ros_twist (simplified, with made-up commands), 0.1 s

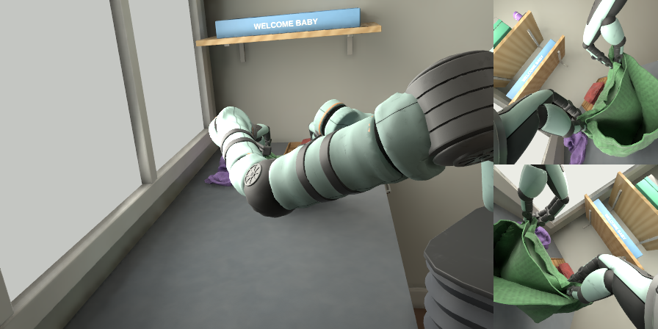R 573 -82 953, 31 -38 -87, 79 -41 46, 1, tips 11 35 104, 19 45 106, 4 51 104. L 668 18 953, 31 -37 -87, -34 81 -47, 0, tips 14 -34 105, 18 -46 105, 3 -39 106. Base. Camera -151 699 1290, 75 -57 -32, -63 -77 -9

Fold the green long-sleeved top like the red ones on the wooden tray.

right_twist: {linear: {x: 0.018, y: -0.020, z: 0.055}, angular: {x: -0.11, y: -0.11, z: 0.00}}
right_gripper: {position: 0.000}
right_thumb: {thumb_x: 0.000, thumb_y: 0.000, thumb_z: 0.000}
right_index: {index_x: 0.000, index_y: 0.000, index_z: 0.000}
right_middle: {middle_x: 0.000, middle_y: 0.000, middle_z: 0.000}
left_twist: {linear: {x: 0.015, y: -0.020, z: 0.057}, angular: {x: -0.11, y: -0.11, z: 0.00}}
left_gripper: {position: 0.000}
left_thumb: {thumb_x: 0.000, thumb_y: 0.000, thumb_z: 0.000}
left_index: {index_x: 0.000, index_y: 0.000, index_z: 0.000}
left_middle: {middle_x: 0.000, middle_y: 0.000, middle_z: 0.000}
cmd_vel: {linear: {x: 0.000, y: 0.000}, angular: {z: 0.00}}
